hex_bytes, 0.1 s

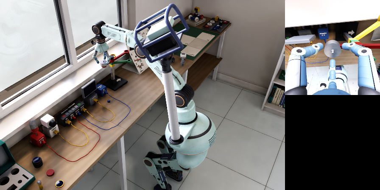R -280 1045 1671, 0 100 1, 93 -1 36, 57, tips 0 -36 146, 31 19 146, -32 19 146. Base. Camera 1309, 0 63 78, 100 0 0

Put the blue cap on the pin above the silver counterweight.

7307D77A28038036B4998800800800800800800800800800800800800
